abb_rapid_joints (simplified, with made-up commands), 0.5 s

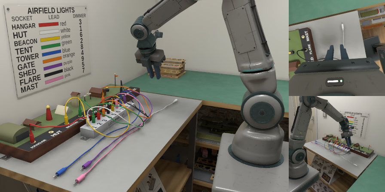R joints 3 14 -16 108 -27 59 -81, 463 -225 149, -10 -44 -89, -97 22 0, 21. Torso joints 391. Base. Camera 138 847 426, 31 -90 -31, -94 -33 0
MoveAbsJ [2.9,14.4,-15.9,108.1,-27.3,58.5,-80.6], v10, fine, tool0;
g_MoveTo 20.6;
Set_torso [390.9];
Set_base [0.0,0.0,0.0];

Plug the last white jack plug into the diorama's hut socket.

MoveAbsJ [-6.5,22.5,-26.9,125.7,-62.5,44.3,-49.0], v300, fine, tool0;
